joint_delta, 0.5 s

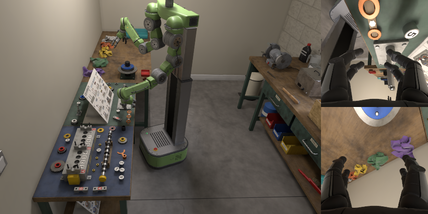R joints 61 -25 71 85 124 142 35, 282 -570 1113, 17 -34 -93, 88 47 -1, 126, tips 18 -74 147, 18 74 147, -18 74 147, -18 -74 147. L joints 11 -11 51 46 153 142 -93, 405 146 883, -30 -52 -80, 87 -50 0, 53, tips 18 35 146, 18 -34 146, -18 -34 146, -18 34 146. Torso joints 824. Base. Camera 849 1705 2023, -34 -74 -58, -92 39 5

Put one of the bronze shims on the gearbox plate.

Rm500500500r500500500 L501531444492536443525503t500501500i500497500m500497500r500503500 B500500500
